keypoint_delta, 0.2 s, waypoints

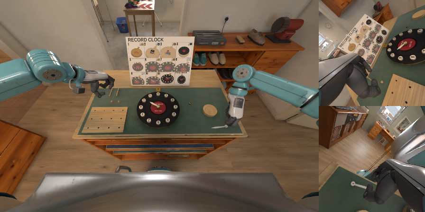R 334 471 247, 1 100 0, -25 0 -97, 11, tips 18 29 106, 18 66 108, 6 44 74. L -246 374 345, 0 100 0, -48 0 -87, 15, tips 17 -26 106, 17 -68 108, 6 -44 74. Base. Head 0 55. Camera 550, 0 82 57, 100 0 0

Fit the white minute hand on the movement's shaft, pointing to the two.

R522508495491500503503500492t500501500i500500500m500500500 L500500500498500496502500503t500500500i500500500m500500500 B500500500 E499500
